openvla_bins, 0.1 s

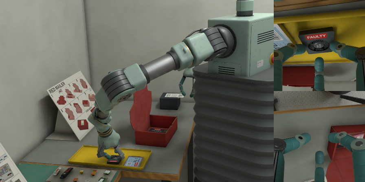R 280 16 1945, -11 99 10, -72 -1 -70, 38, tips 0 -27 146, 23 13 147, -23 14 146. L -95 277 1598, 21 72 66, -96 30 -1, 37, tips 0 30 146, 24 -23 146, -13 -8 141. Base. Camera 1520, -5 -96 -28

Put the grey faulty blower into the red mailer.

128 128 128 128 128 128 68 128 128 128 128 128 128 128 128 128 128 127 128 128 128 128 43 128 130 129 130 126 129 125 127 129 128 128 128
